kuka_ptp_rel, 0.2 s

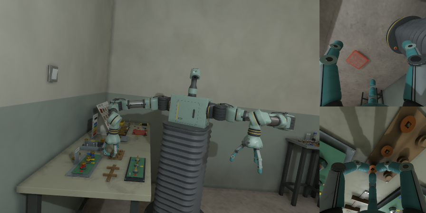R joints 72 64 -89 108 -130 94 75, 434 -364 13, 0 0 -100, -52 85 0, 17, tips 0 -17 132, 14 8 132, -14 8 132. L joints 74 90 -69 131 -125 114 -82, 301 422 151, 0 0 -100, 7 -100 0, 142, tips 0 82 147, 71 -41 147, -71 -41 147. Torso joints 342. Base. Camera 1314 357 488, -90 -43 -11, -44 89 11

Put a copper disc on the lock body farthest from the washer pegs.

R: PTP_REL {A1 1.14, A2 0.34, A3 0.16, A4 0.63, A5 0.26, A6 1.32, A7 -0.46}
R: GRIP(2.4)
